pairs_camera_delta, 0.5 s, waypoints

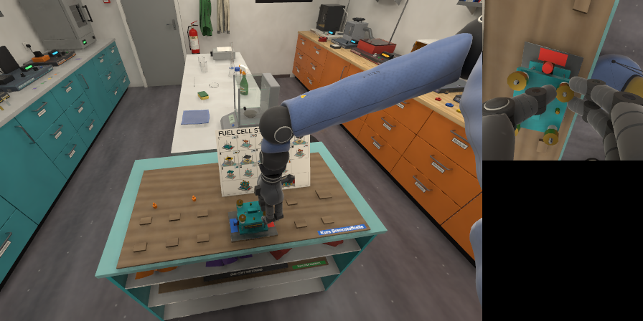R 89 182 720, 0 74 68, 34 63 -69, 15, tips 0 -19 176, 15 18 177, -15 18 178. Base. Head -4 42. Camera 755, 0 -74 -67

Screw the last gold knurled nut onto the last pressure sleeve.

position x=+2 y=+1 z=-1 rotation rx=+0.5 ry=+40.2 rz=+37.1 grip=-15 thumb thumb_x=+0 thumb_y=+8 thumb_z=-3 index index_x=+0 index_y=-5 index_z=-2 middle middle_x=+0 middle_y=-6 middle_z=-1 | base forward=+0 left=+0 turn_left=+0.0 | head pan=-0.1 tilt=+0.0
